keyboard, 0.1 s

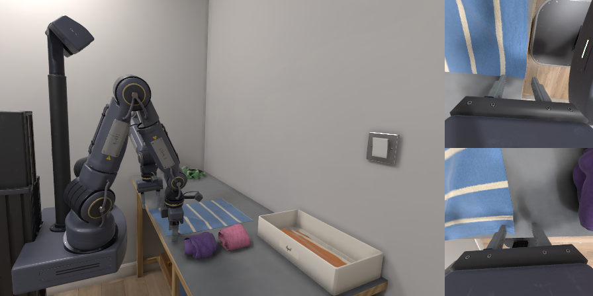R -165 449 886, -6 98 19, 36 20 -91, 55. L -315 445 1141, 6 100 3, -90 6 -44, 55. Base. Camera 1231, 1 14 99, 100 -4 0

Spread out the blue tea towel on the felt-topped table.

R> d1 r10 s1 k1 q2 L> a1 r8 j1
